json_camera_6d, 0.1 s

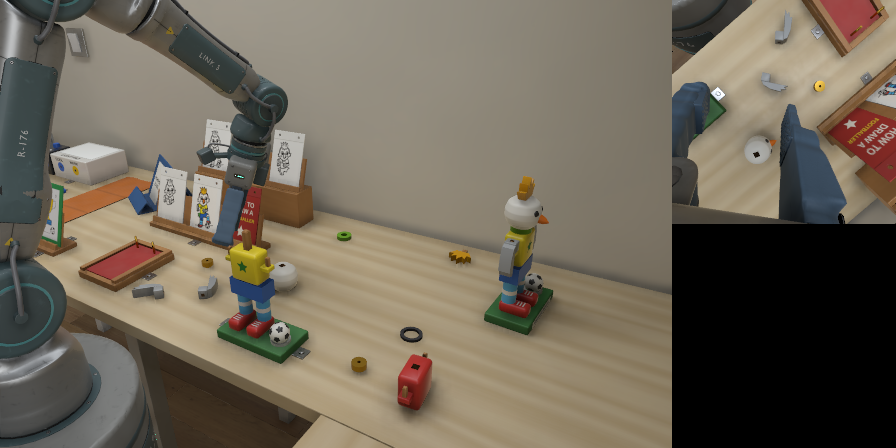R -203 1 1030, -29 87 40, -1 -43 91, 82. Camera 1329, -3 -90 -43
{"arm": {"position": [-0.203, 0.001, 1.030], "rotation": [-0.958, -0.255, -0.131, -0.011, -0.425, 0.905], "gripper": 0.082}}

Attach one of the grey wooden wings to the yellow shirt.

{"arm": {"position": [-0.222, 0.036, 1.058], "rotation": [-0.926, -0.280, -0.252, -0.098, -0.466, 0.879], "gripper": 0.081}}
